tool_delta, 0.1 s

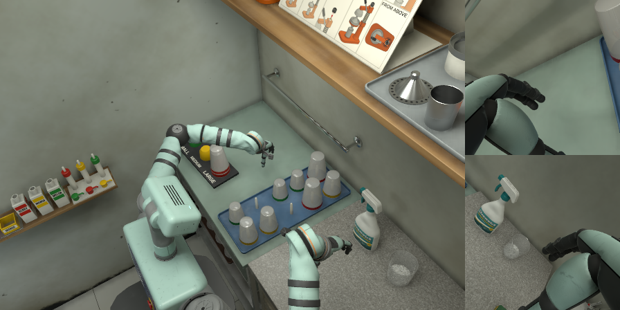R 143 1039 581, 0 100 0, 87 0 48, 81, tips 13 -10 103, 18 89 104, 3 90 105. L -4 1322 1228, -1 100 -1, -44 -1 -90, 74, tips 12 4 104, 18 -82 105, 3 -82 105. Base. Camera 1478, -8 72 69, 99 12 0

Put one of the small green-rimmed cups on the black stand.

R500500500500500500500 L552493515501501499500t500500500i500500500m500500500 B500500500
